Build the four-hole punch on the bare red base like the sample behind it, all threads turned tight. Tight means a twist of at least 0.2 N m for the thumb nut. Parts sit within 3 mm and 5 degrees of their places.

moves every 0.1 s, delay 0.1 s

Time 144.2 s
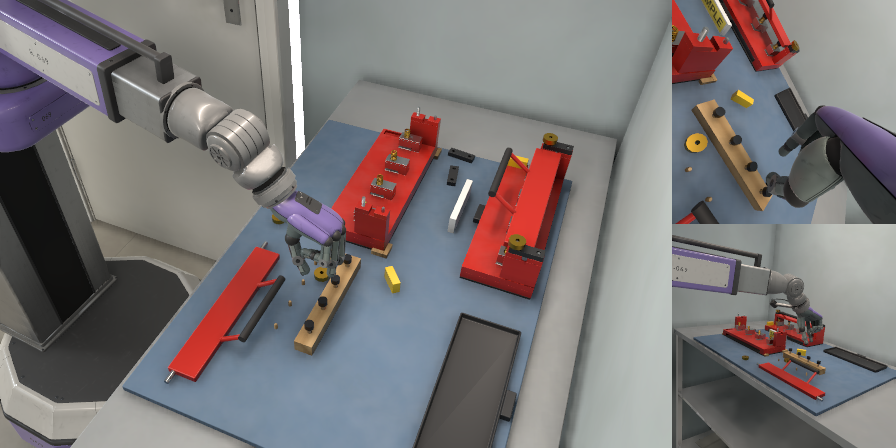C544 R494676405497596474599500487009t515527622i515567623m506536587r491531578l482533570e448623435

R489520473
R494513485499501500500
R497507493499501500500
hold
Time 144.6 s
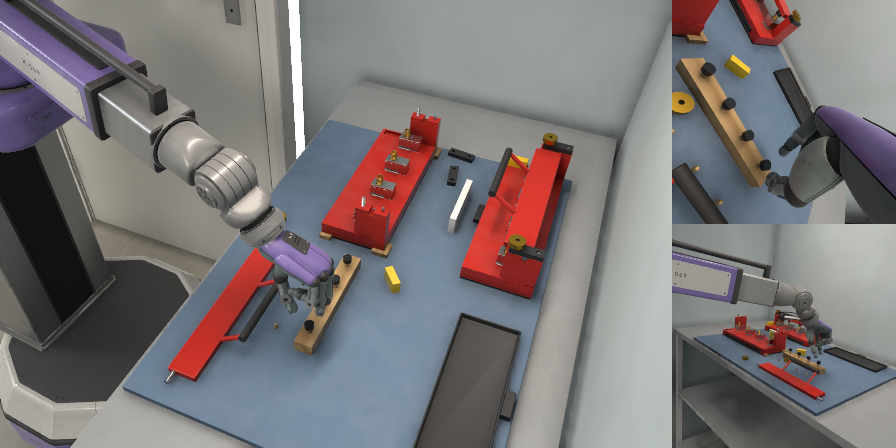C544 R491684395496596472599500485009t515527622i515567623m506536587r491531578l482533570e445631426

hold
hold
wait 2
R500499501
hold
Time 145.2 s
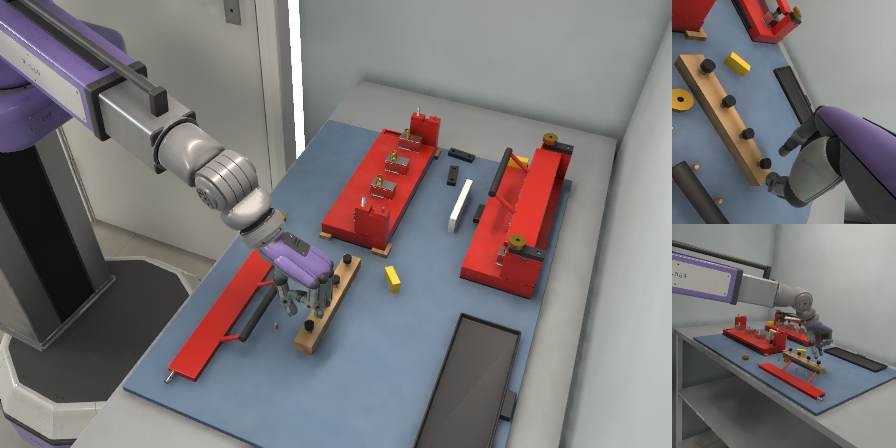C544 R491684395495596471599500485009t515527622i515567623m506536587r491531578l482533570e445631426

hold
hold
R499502500
R500507499
R500513498
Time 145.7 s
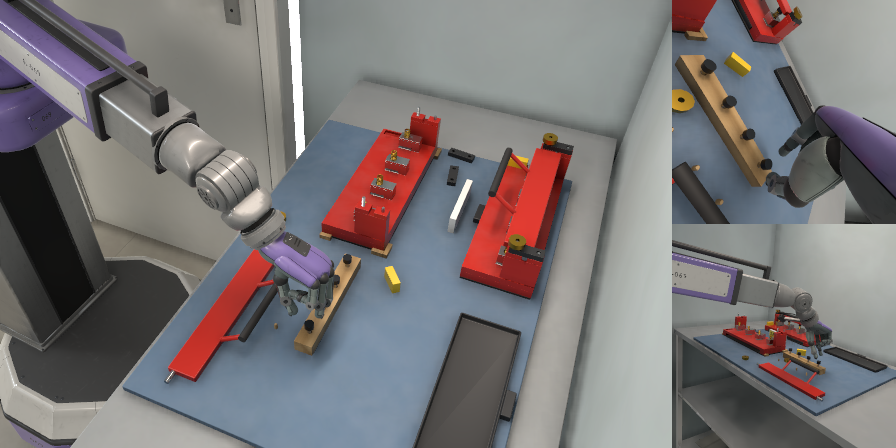C544 R491685395495596471599500485009t515527622i515567623m506536587r491531578l482533570e446632426

R500516498
R500513499
R500509500
hold
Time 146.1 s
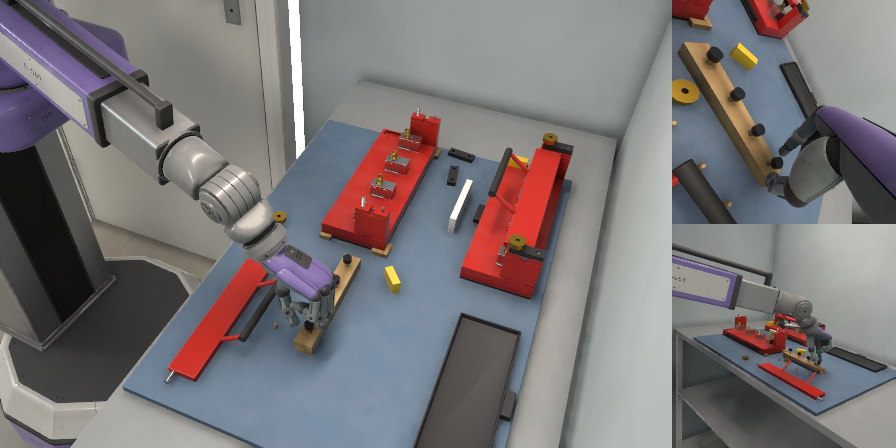C544 R491691395495596471599500485009t515527622i515567623m506536587r491531578l482533570e446636425

hold
R499499500
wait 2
R499499500t499505500i500496500
R499499500500499500500t500506499i501494499
Rt500506499
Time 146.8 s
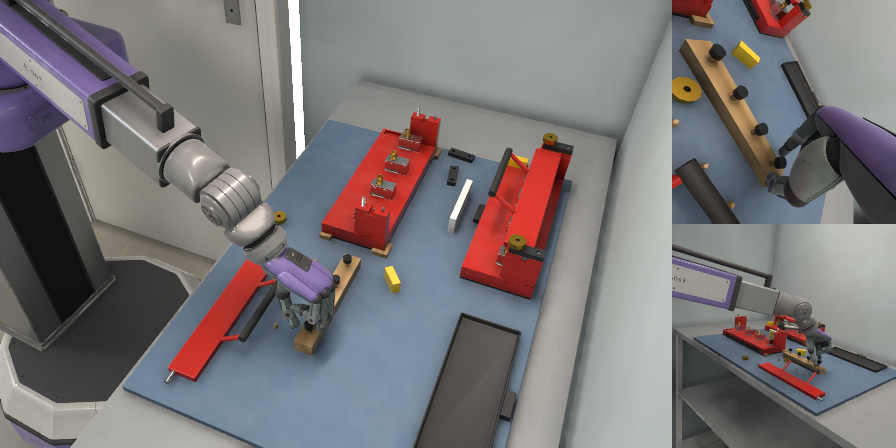C544 R491691395495596471599500485008t515528622i515567623m506536587r491531578l482533570e446637425

R499499500500500500500t500505500
Ri499504500
Rt500503500i499507501
Rt500502498i499502500m500500499l501500500
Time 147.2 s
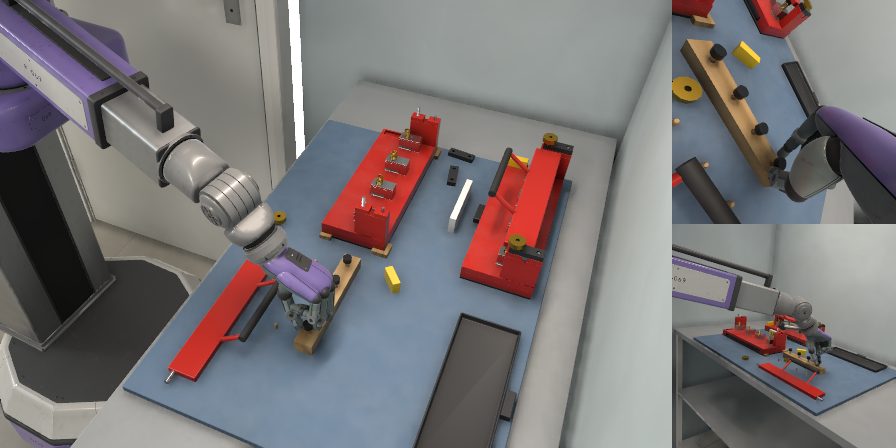C544 R491691395495596471599500485000t515534622i516563622m506536587r491531578l482533570e446637425

Rt501506497i501494499m500498496r500499496l501499497
Rt500507497i501490498m500498496l502499496
Rt500497501i500505501m500500501r500500501l500500501
Rt500502500i500501500m500501502r500500501l500500502
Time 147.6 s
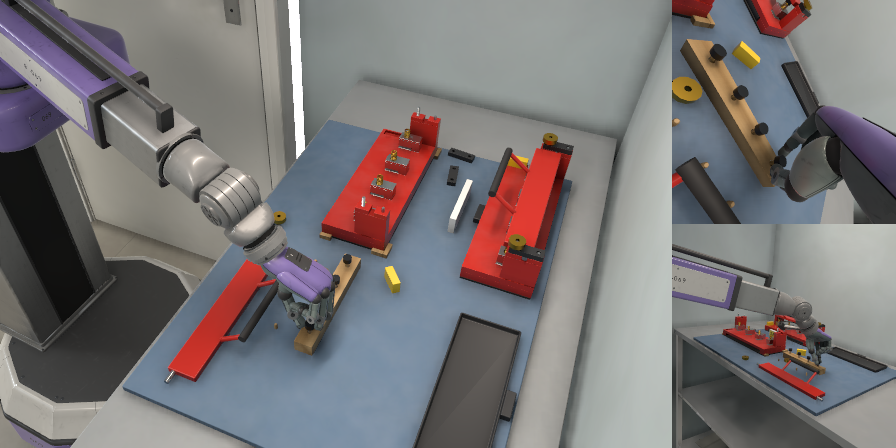C544 R491691395495596471599500485000t516537621i516564622m506535585r491531577l482532568e446637425

Rt501506498i501496499m500499497r500499496l501500499
Rt501507498i501493499r500499496l502499496
Rr500499496
Rm500499496r500499496l501500496
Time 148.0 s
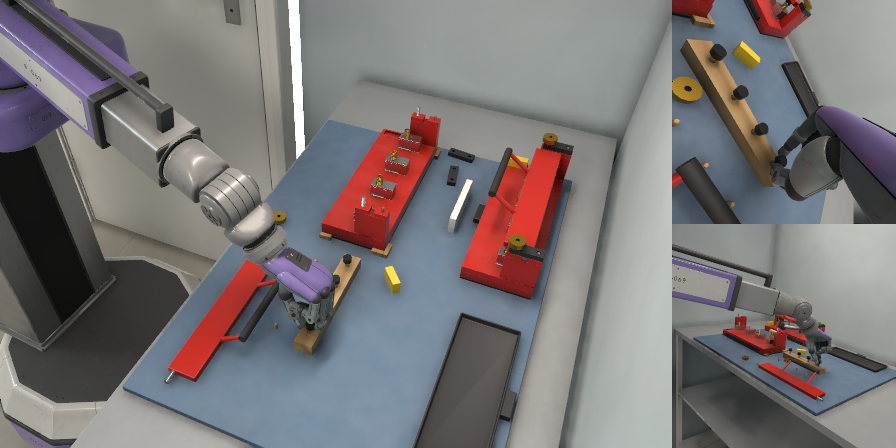C544 R491691395495596471599500485000t516538621i516565622m506535583r491530575l482532567e446637425

Rt500505498i500494499m500499496r500499496l501499496
Rt500506498m500499496r500499496l501500496
Ri501493499m500499496r500499496l501500496
Rm501499496r500499496
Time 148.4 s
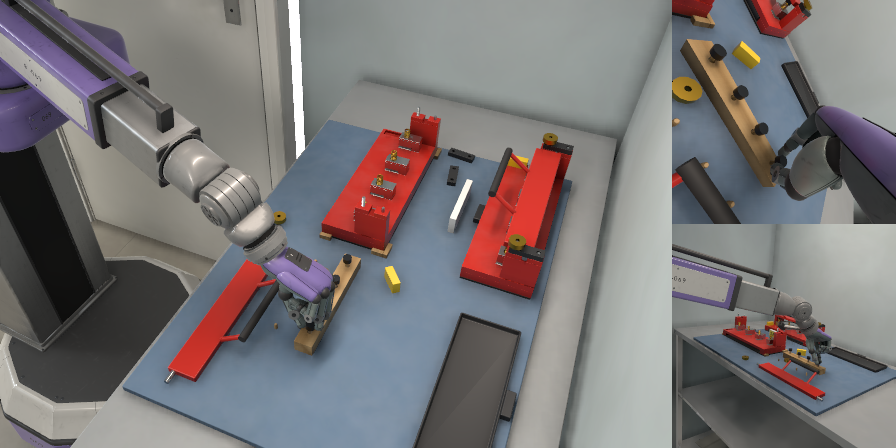C544 R491691395495596471599500485000t516539621i515565623m506533578r492529571l483530561e446637425

R499499500500499500500t500507498i501492498m501499496r500499496l500500498
Rt501508498m500499496r500500496l500500498
hold
Rt501507498i501494499m500500497
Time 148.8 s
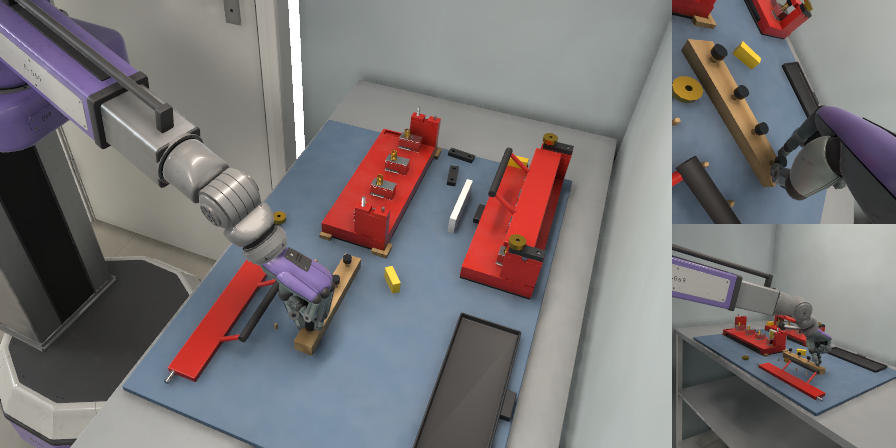C544 R491691395496596471599500486000t515539621i516564622m507532573r492528567l483531558e446637425

Rt500504499i500497500m500501500r500501498l500500502
Rm500501503r500501500l500500504
Rt501504499m500501505r500501502l500500505
Rm500501505r500501503l501500505
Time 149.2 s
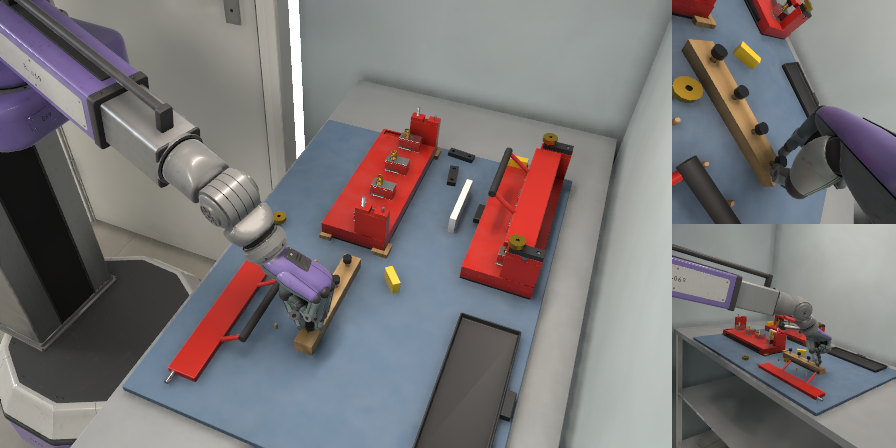C544 R491691395496596471599500486000t515539622i515565623m507533572r492529566l483531558e446637425

hold
hold
R500496500
R500490500
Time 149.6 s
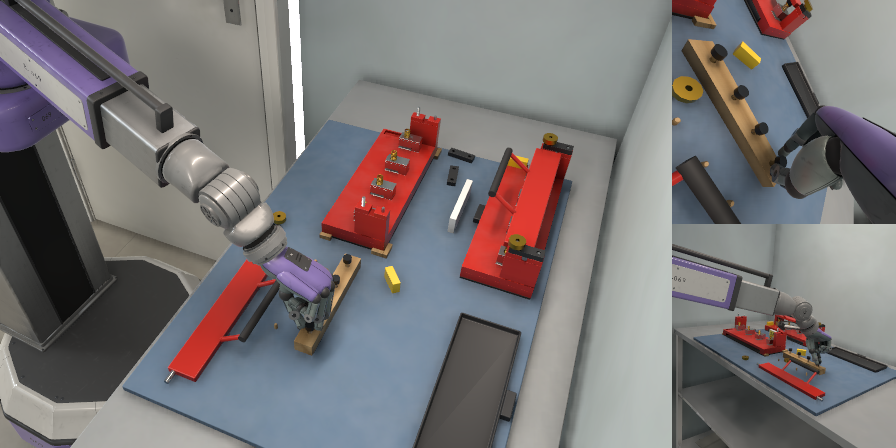C544 R491691395496596471599500486000t515538622i515565623m507534577r492530570l483530562e446637425

R499482500
R499476501
R501473505500501499500
R504472512
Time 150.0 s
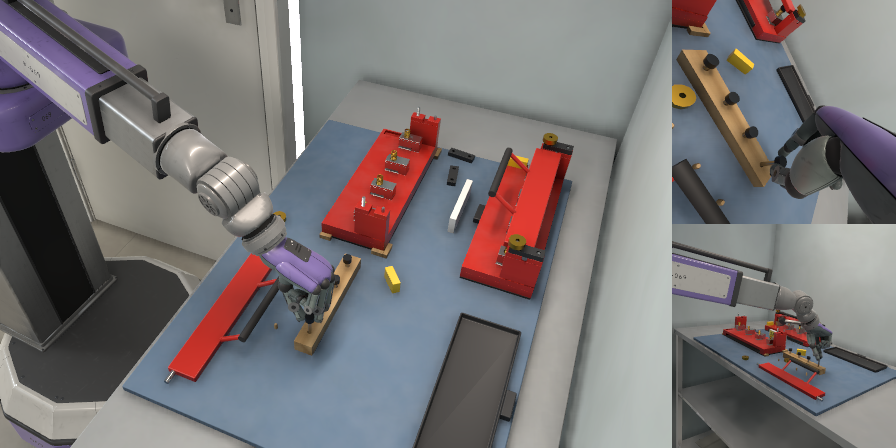C544 R491685395496596471599500486000t515538622i515565623m507534577r492530570l483530562e446632425

R509471524500502500500
R513471535500503500500
R516471543500504499500
R517471546500504499500
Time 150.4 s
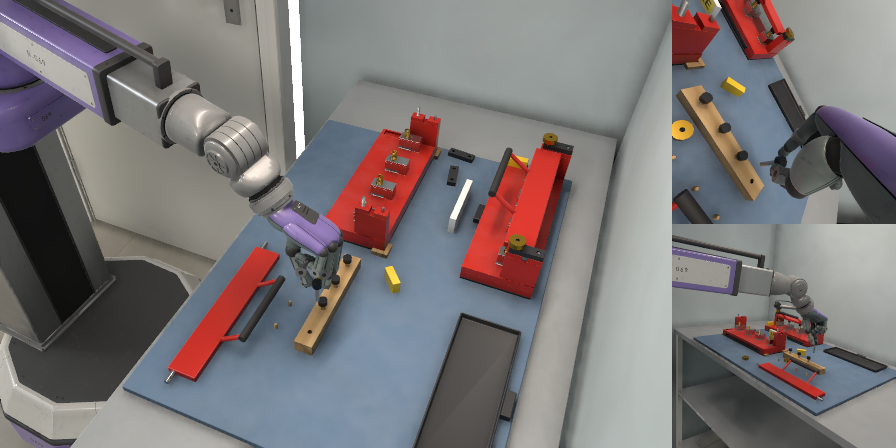C544 R495674404495596471599500483000t515538622i515565623m507534577r492530570l483530562e448623434

R517473547500504499500t501506497i501496499
R518475548500504499500t501507497i501495499m500500499r499500498l500501500
R518482549500505500500t501508497i501493499m500499498r499500496l500501499
R519489550500505500500i501492499m500499497r500499496l501500498
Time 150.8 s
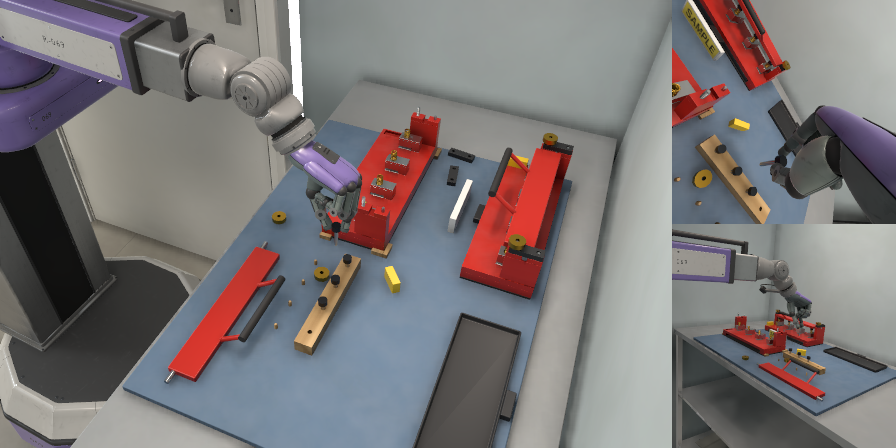C544 R502663423495596471597498477000t516539621i516565623m507534577r492530570l483531562e454614451

R519495551500504499500i501491498m500499496r500500496l501500498
R519498551501504499500t501508497m500500496r500500496l501500498
R519500551501504499500m500500496r500500496
R520503550500505499500
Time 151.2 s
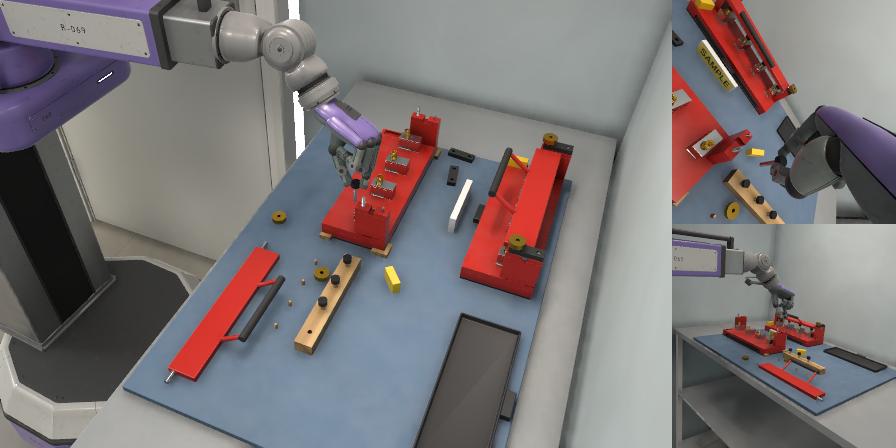C544 R509660444493595471596498471000t516539621i516564622m507533573r492530566l483531558e461612470

R519509550500504499500
R518515547500504499500
R515520542501503500500
R512521533501503500500
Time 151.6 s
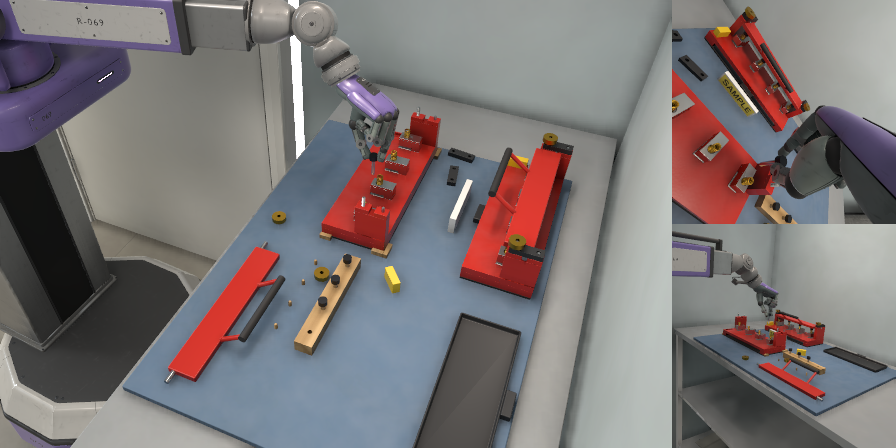C544 R517664465492595471593497465000t516539621i516564622m507533570r492529565l483531557e469615488

R507517521
R503510511
R500504503
Rt500506498i500495499m500500501
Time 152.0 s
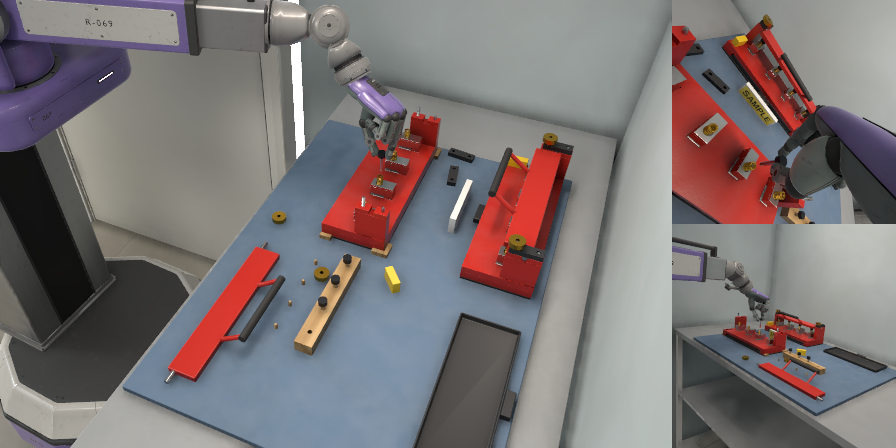C544 R521671475492596472592497462000t516539621i516564622m507533570r492529565l483531557e473621497

R499500499t500504499i500497500m500500503r499500500l501500503
Rm500500505r499500502l501500504
R499499500m500500505r499500503l500500505
R499499500i501495499m500501504r500500502
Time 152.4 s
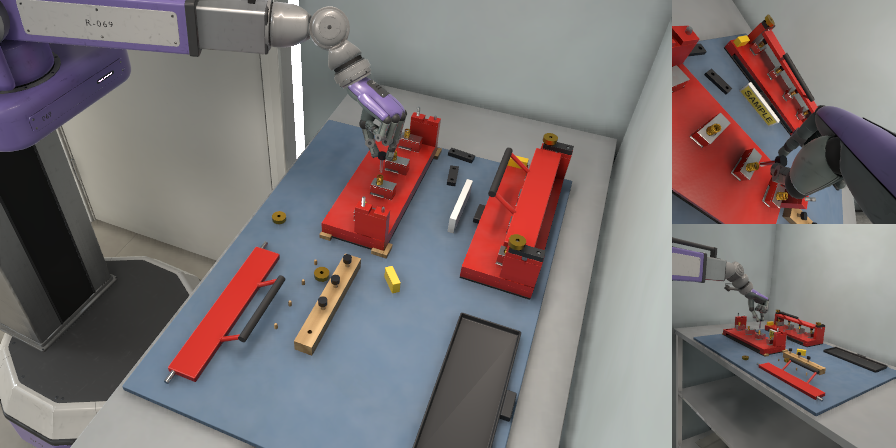C544 R521672475492596472592497462000t515539621i515566623m507533573r492529566l483531559e473622497

R499500500
R499503499499501500500
R499505499
R499507499
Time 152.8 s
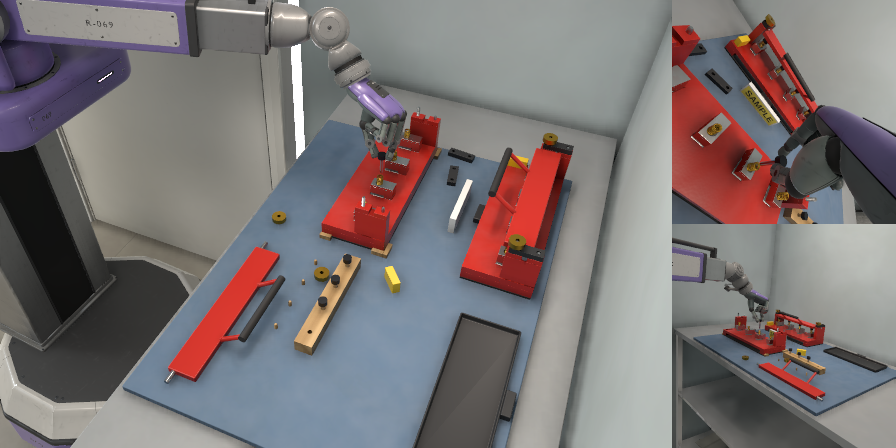C544 R521672475491595472592497462000t515539622i516565622m507534577r492529569l482531562e473622497

R499506500m500500501r500501500l501500502
R499504499
hold
hold
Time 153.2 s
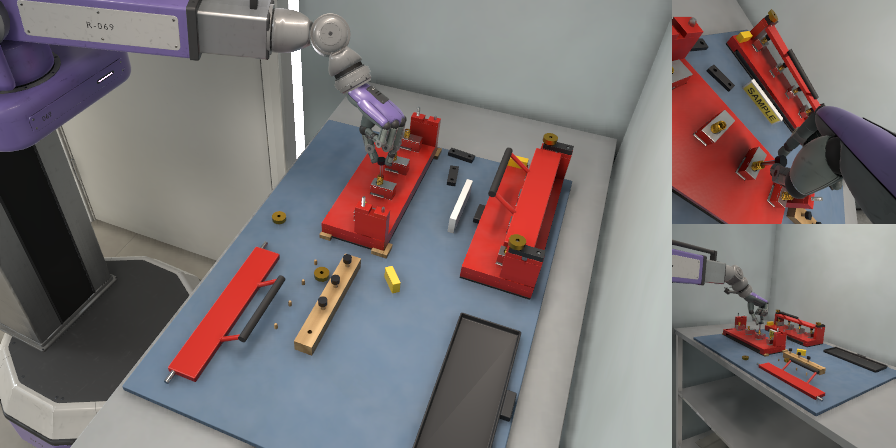C544 R521675475491595471592497461000t515539622i516565622m507534577r492530570l483531563e473625497

hold
R499499500
hold
R499500500500500501500
R498502499501500501500
R498506499501500501500
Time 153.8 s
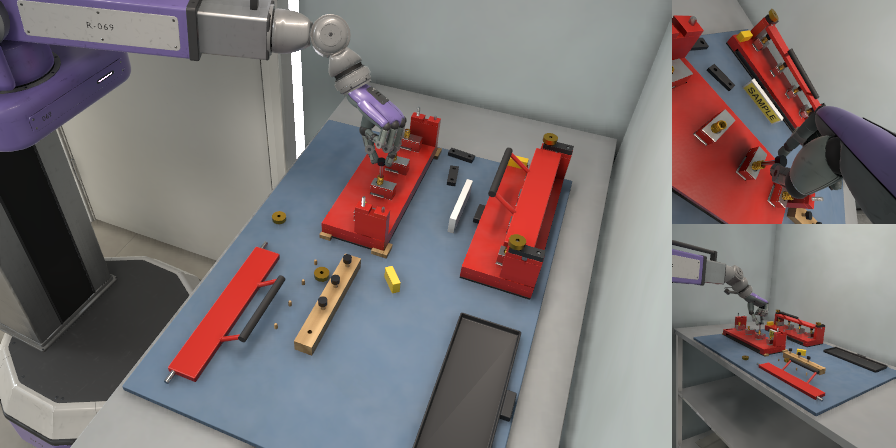C544 R521675475491595471592497461000t515539622i516565622m507534577r492530570l483531563e474625497

R499509499
R499509500
R499507500
hold
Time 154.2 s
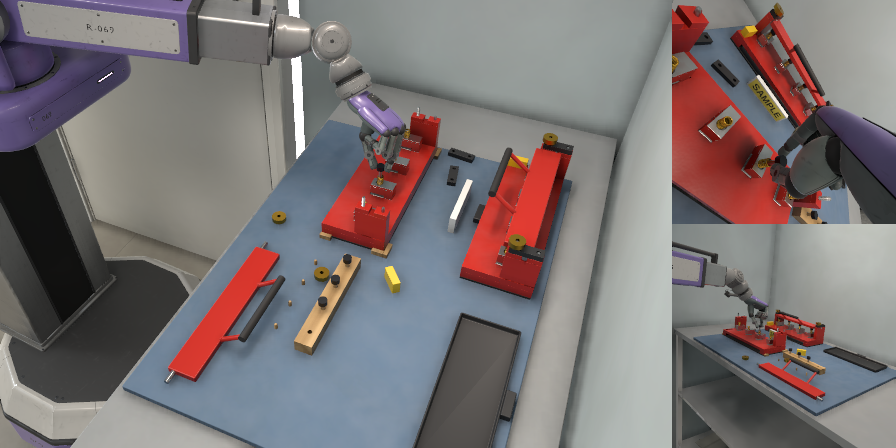C544 R521679475490595472592498461000t515539622i516565622m507534577r492530570l483531563e474627497

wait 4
R499499499
hold
hold
hold
R499501499
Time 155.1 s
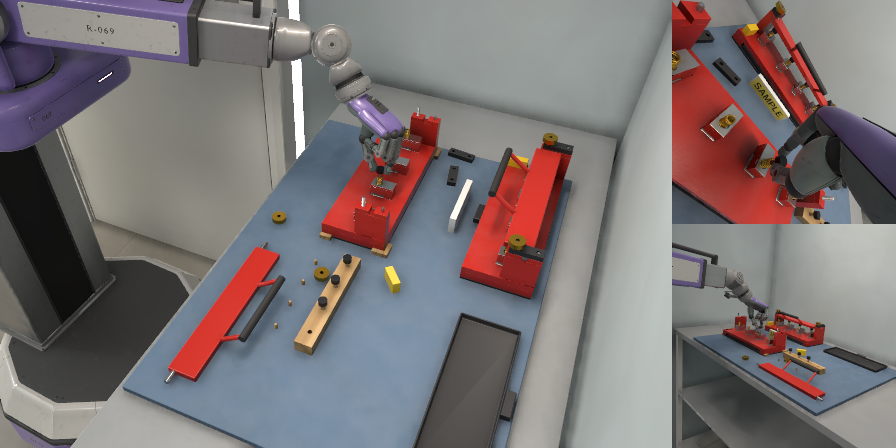C544 R521680475490595472592498461000t515539622i516565622m507534577r492530570l483531563e474628497

R499503499
R499505499501500501500
R499506500
R499504500
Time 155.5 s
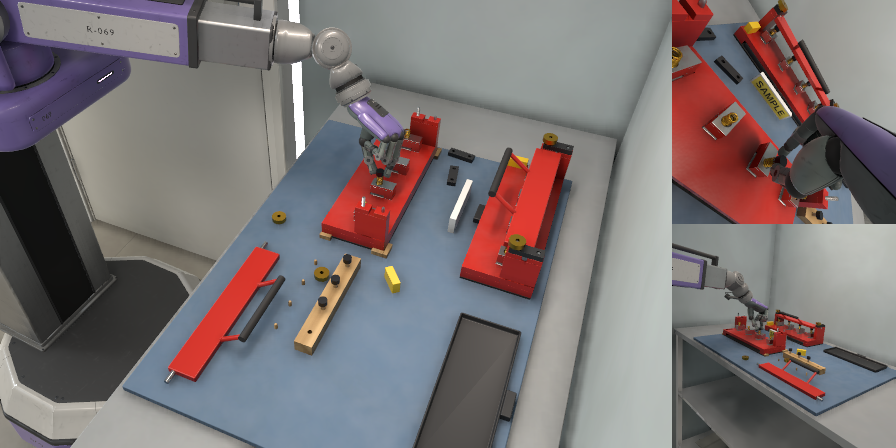C544 R521682475489596473592499461000t515539622i516565622m507534577r492530570l483531563e474629496

hold
hold
R499499499500499499500t501502499i500498500r500500499
Rt500499500i500499500r500500501l501500500
Ri500501500r499500500l499500500
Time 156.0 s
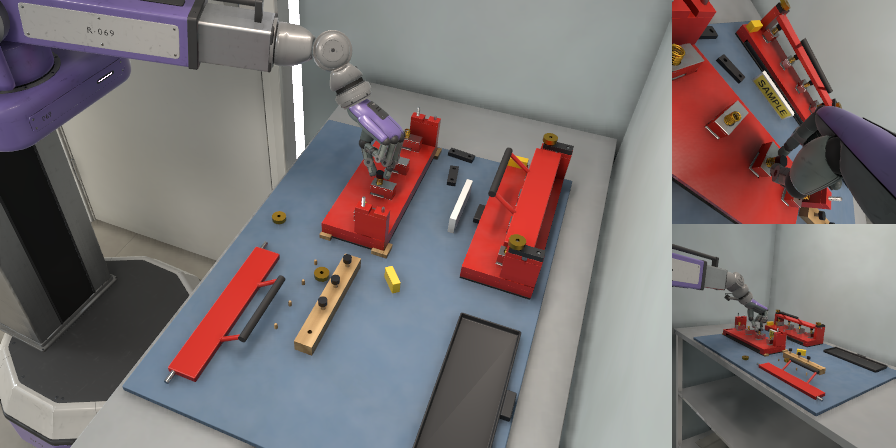C544 R521682475489596473592500461000t515539622i516565622m507534577r492530570l483531563e474630496

Rt500499500r500500499l499500500
Rt500499500i500501500r500500499l501500500
Rt500499500i500502500l501500500
R499494500t500495500i500505500r500500501l501500501
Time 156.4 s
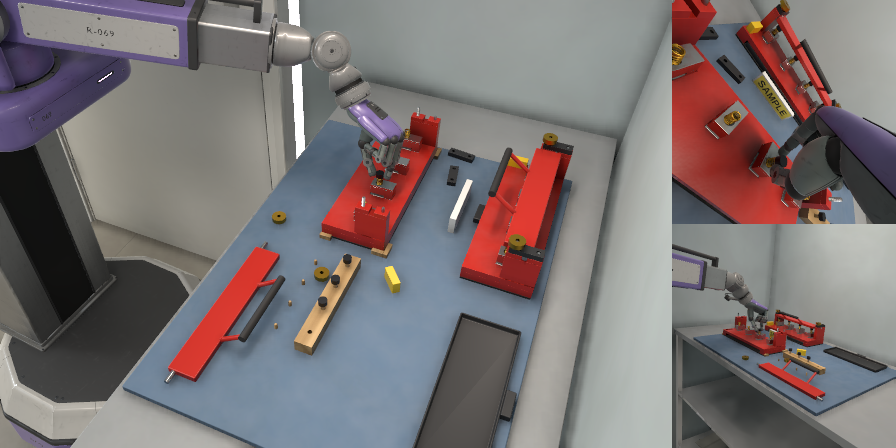C544 R521682475490596473593499462000t515537622i516566623m507534578r492530570l482530563e474630496

R499488500t500491500i500507500m500501503r500501503l500501502
R499484500t500489500m499501505r499500505
R499485499m499502507r499500505l500501502
R499490499i499500500m499501505r499501504l500501506
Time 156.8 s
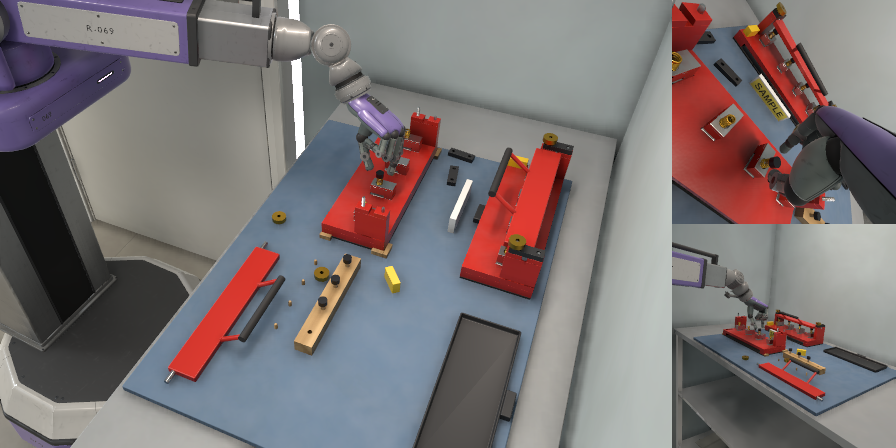C544 R521679475490596473593499462009t515529622i516573623m507534580r492531573l482531564e474627496

Rm500501503r500501503
Ri499498500m500501502
Ri500498500l500501502
Ri500498500
R499497499t500502500i500499500m500500501
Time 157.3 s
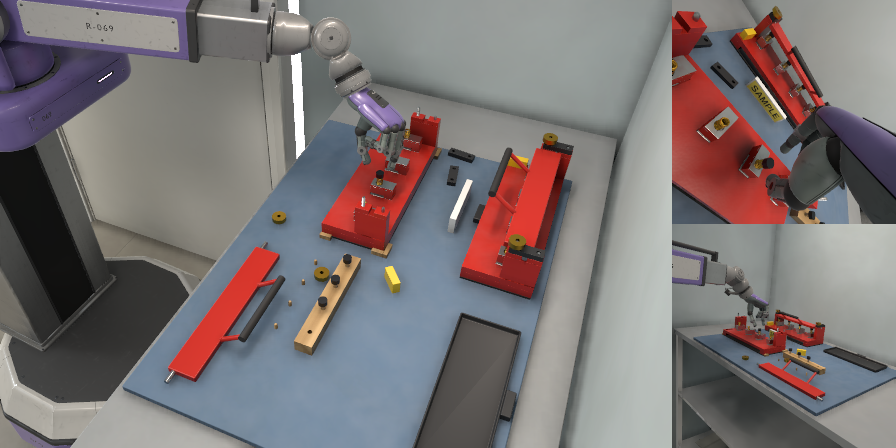C544 R521677475490596473593499462014t515525622i515572623m506536586r491531578l482532570e474625496

R498493497i500498500l500500501
R496487490t500502500i500497500
R492480479
R487479467i500501500
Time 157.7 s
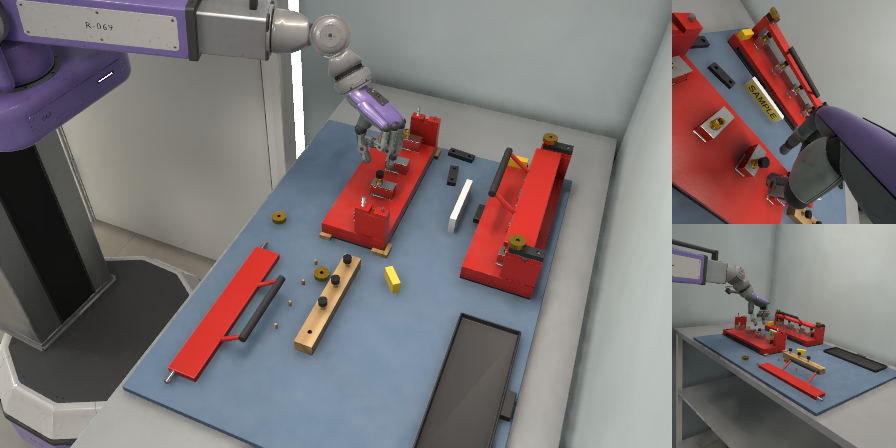C544 R520674473490596472593499462011t515527622i515570623m506536587r491531578l482532570e473623495

R483482456t501510498i501492499m500499498r500499498l500500499
R481489451500500501500t500501500i500501500m500501500r500500499l500500501
R480495448t500503499i500498500m500501500l500500501
R480503449t499495501i499502500m500500501
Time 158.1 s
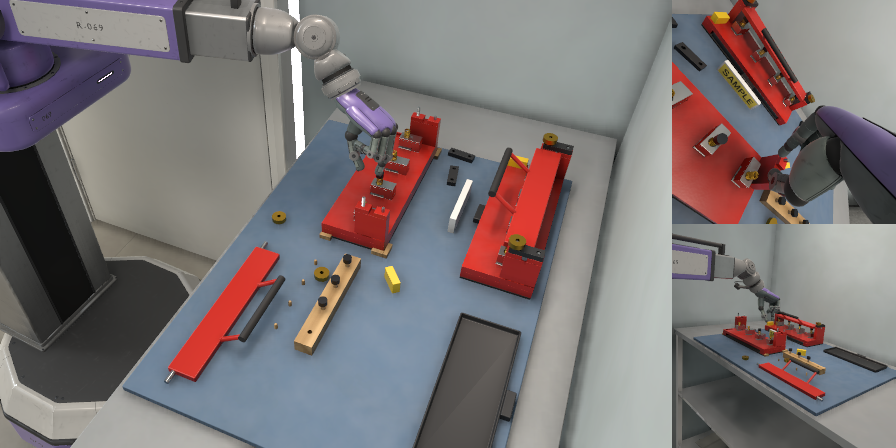C544 R516668460490596473593499462004t516532621i516565622m506536586r491531578l482532570e468618482

R480511450
R480518451i500501500
R481523451
R482526455
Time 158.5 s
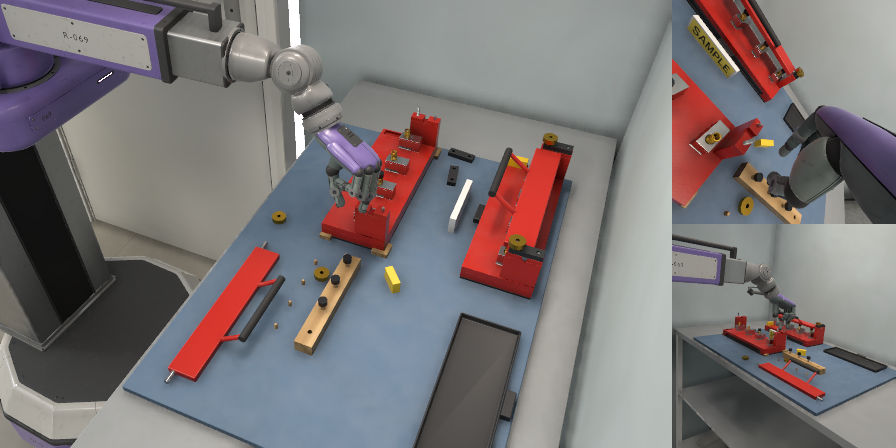C544 R507671436489596473593500462008t515528622i515567622m506536587r491531578l482532570e462621465

R484525460
R488521470
R493514482
R496508493
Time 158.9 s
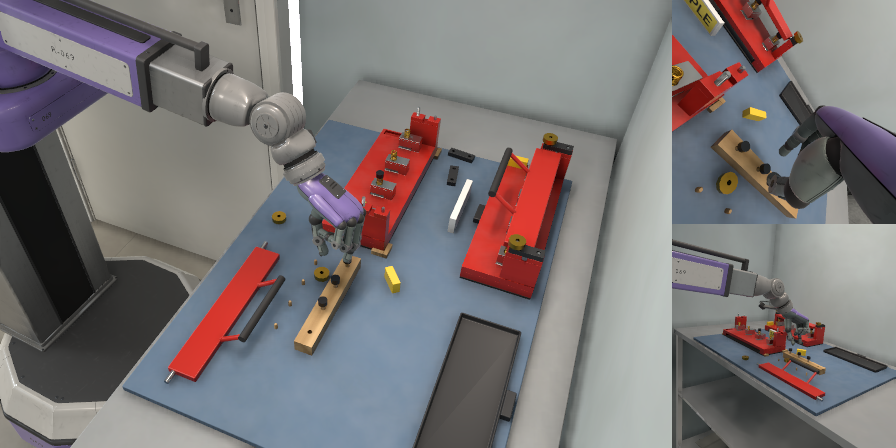C544 R501682420489596473593500462009t515527622i515567623m506536587r491531578l482532570e457629451

R498502498
hold
hold
R500503499
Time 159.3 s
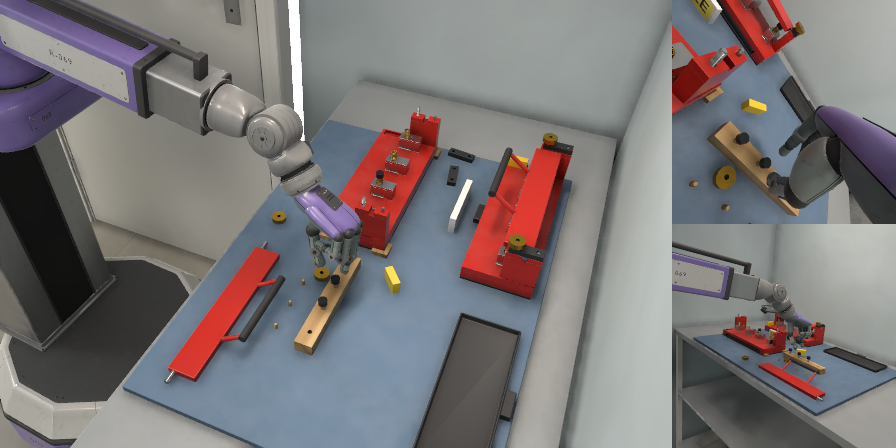C544 R500684418489596473593500462009t515527622i515567623m506536587r491531578l482532570e456631450

R500507499
R500513498
R500516498
R500513499
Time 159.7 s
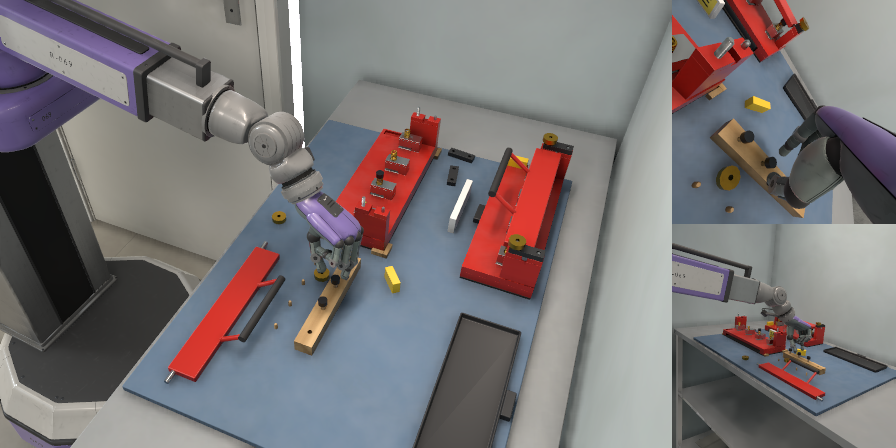C544 R501688418489596473593500462009t515527622i515567623m506536587r491531578l482532570e457634450

R500509500
R499504500
hold
hold
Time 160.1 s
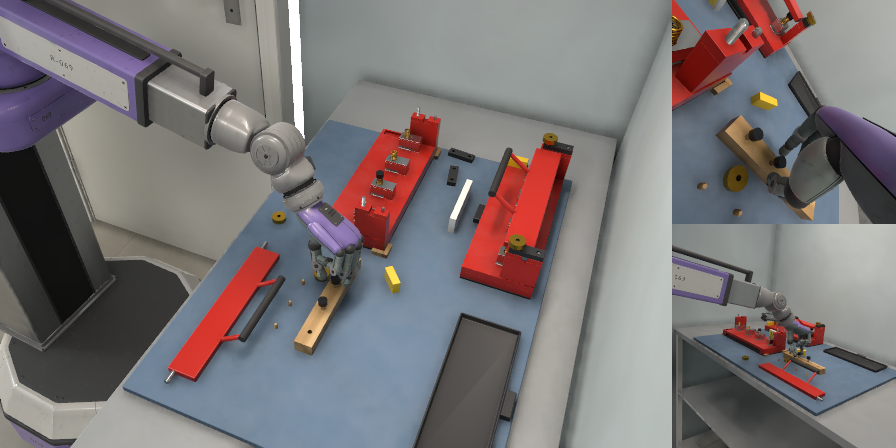C544 R501691417489596473593500462009t515527622i515567623m506536587r491531578l482532570e457637449

hold
R500499500500499500500t500504500
Rt500505500i500499500
Rt500505500
R499499500500501500500t500504500i500499500
R499499500500500500500t500504500i500498500
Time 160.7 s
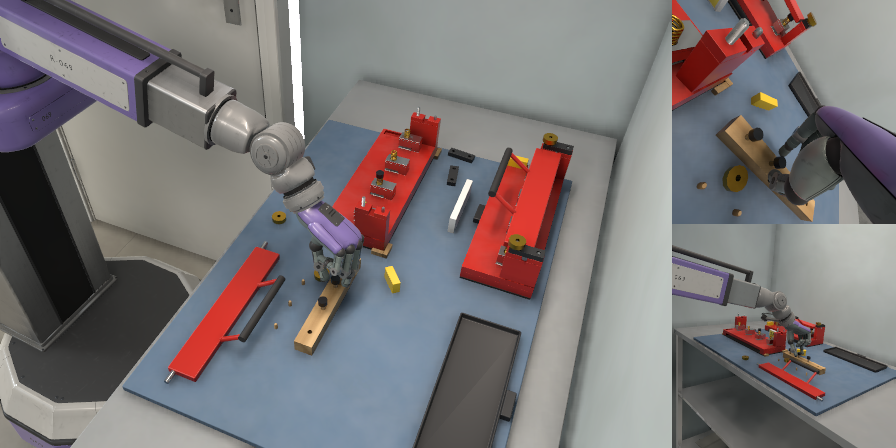C544 R501691418489595472593500463004t515532622i515567623m506536587r491531578l482532570e457637449

Rt500504500
Rt500504500i500498500
Rt500503500i500496499
Rt500504500i501495499
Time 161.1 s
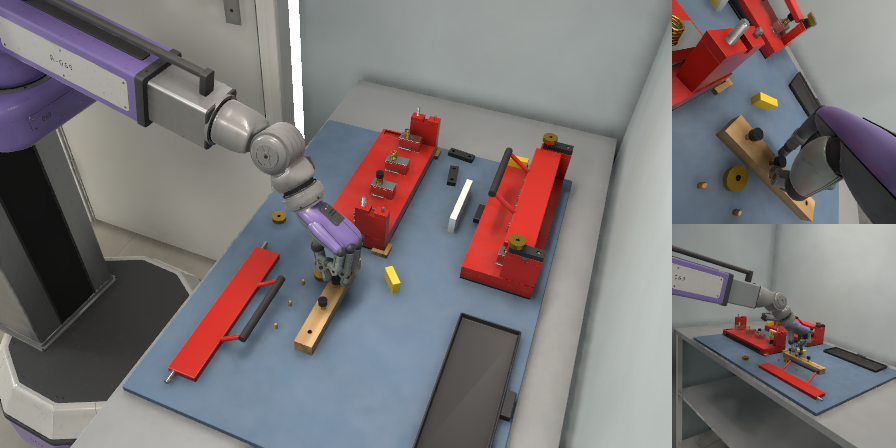C544 R501691418489595472593500463000t515536622i515565623m506536587r491531578l482532570e457637449

Rt500502499i500498500
Rt501507497i501495499m500499497r500499497l501500498
R499499500500501500500t501509496i501492499m500498496r500499496l502499496
Rm500498496r500499496
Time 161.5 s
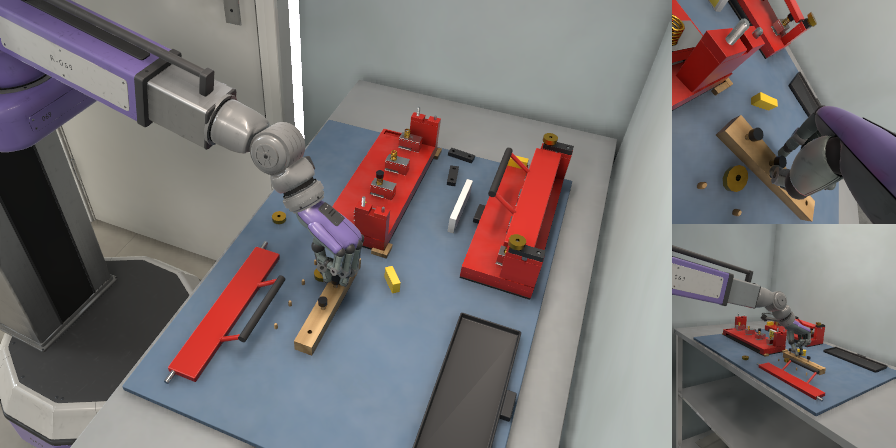C544 R501691418489595472593500463000t515537622i516564622m506536586r492531578l482532570e457637449

Rt501507497m500498496r500499496l502499496
Rt501508497i501491498m500498496r500499496l502499496
Rm500498496r500499496l501499496
Rm500499496r500499496l501499496
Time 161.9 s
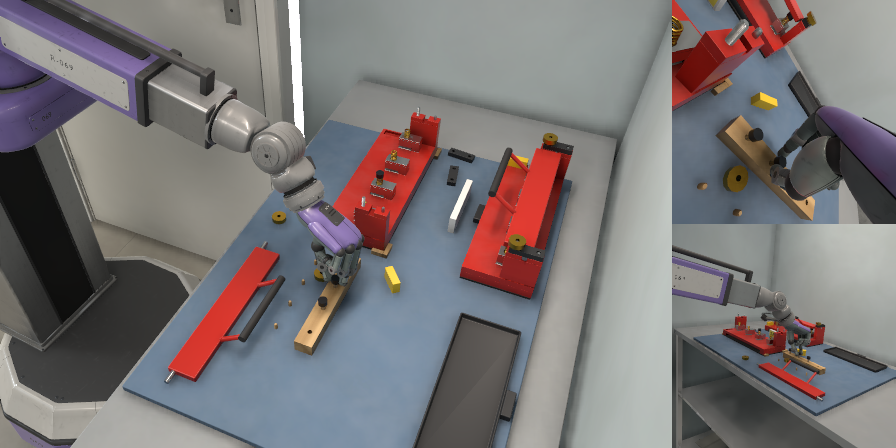C544 R501691418489595472593500462000t515537621i516563622m506533582r492530573l483530564e457637449

R499497499m500499496r500499496
R499494499m501499496r500499496l501500498
R499487500m501499496r500499496
R499480500m500499496r500499496l500501499
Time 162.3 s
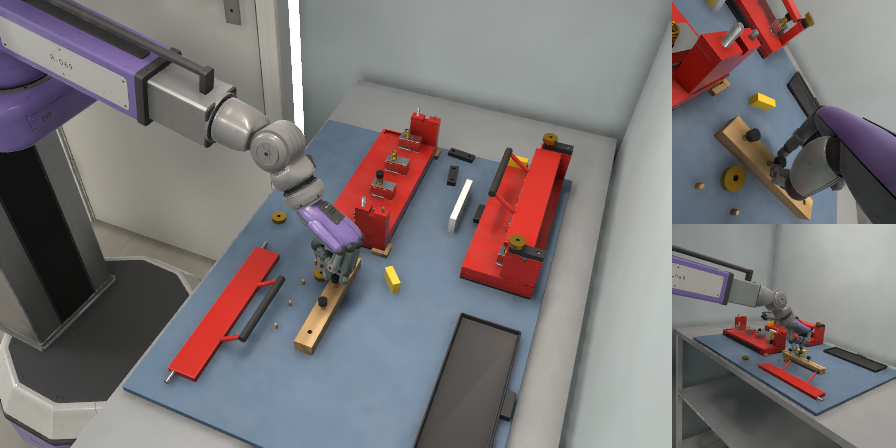C544 R501690417489595472593500462000t515537622i516563622m507532577r492528569l484529560e457636449

R500474502
R501470505m500500497r500500497l500501499
R503466512
R506463521
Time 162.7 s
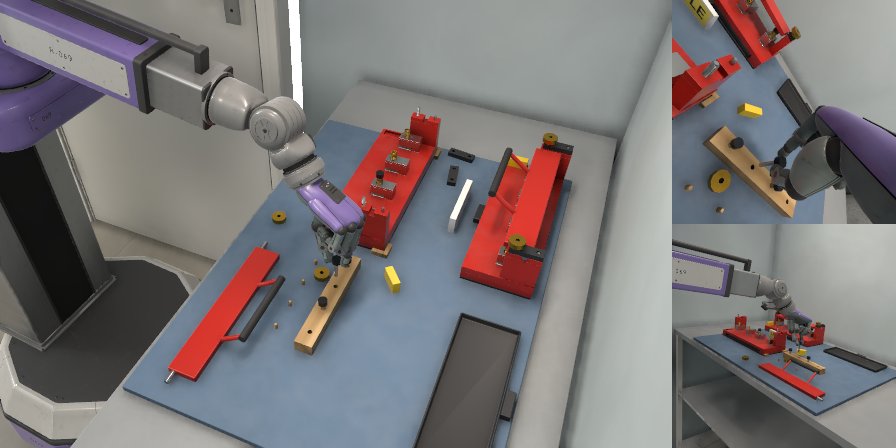C544 R502679419489595472593500462000t515537622i516563622m507532573r492528566l483530558e457629450

R509460529500501499500m500501498r500501498l500501499
R510458533
R511462537500501499500
R512471540m500500499r499500498
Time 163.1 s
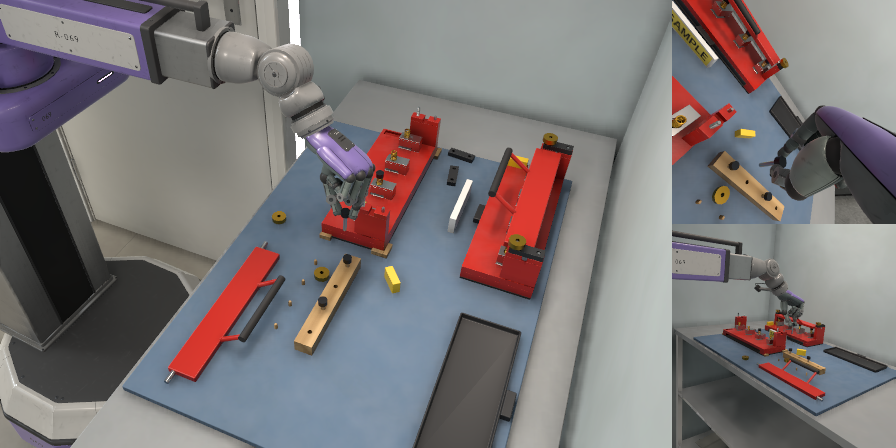C544 R505663431489596472592499461000t515537622i516563622m507533571r492529565l483531556e460616459

R514482544499501499500
R515492546
R513504542500501499500
R509516531
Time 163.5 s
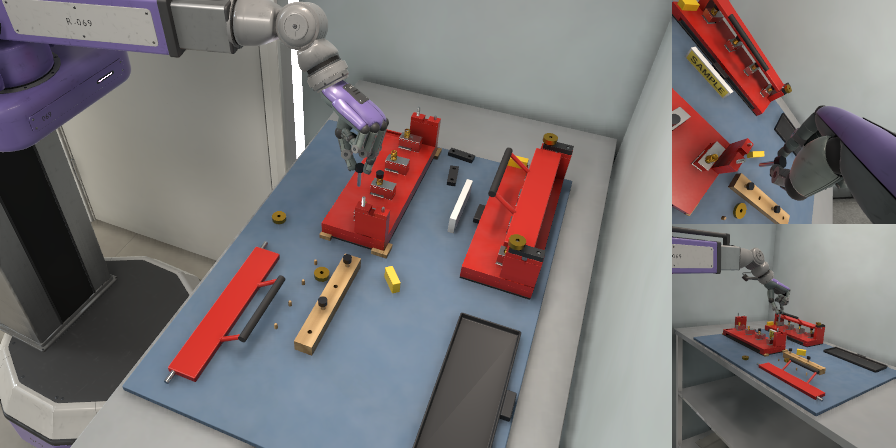C544 R511657449490595471592498460000t515537622i516563622m507533570r492529564l483531556e464609475

R505526519
R502530508
R499527501
R499519499
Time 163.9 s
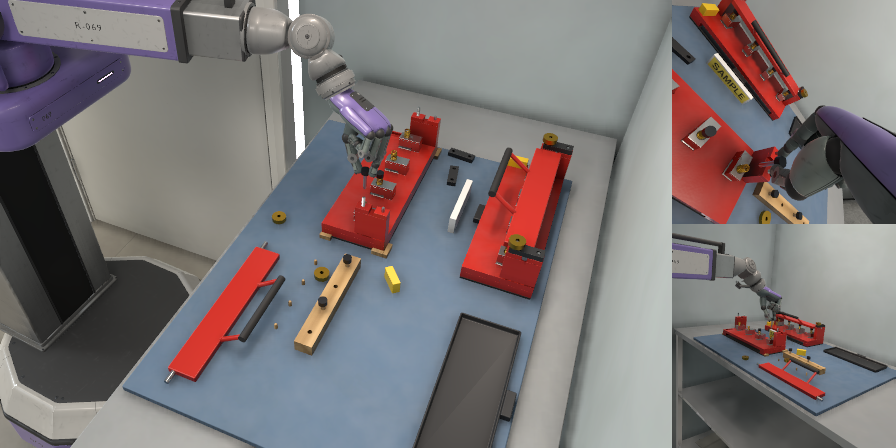C544 R513667456490595472591497460000t515537622i516563622m507533570r492529564l483531556e466617482

R499510499
hold
hold
hold
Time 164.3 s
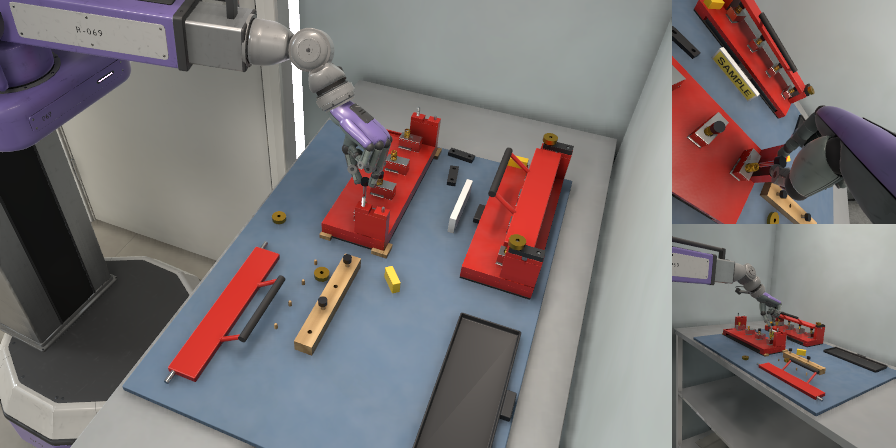C544 R513672456490595472591497460000t515537622i516563622m507533570r492529564l483531556e467622482

R498501500
R498504500500500501500
R499507499
R499507499500500501500
R499505499
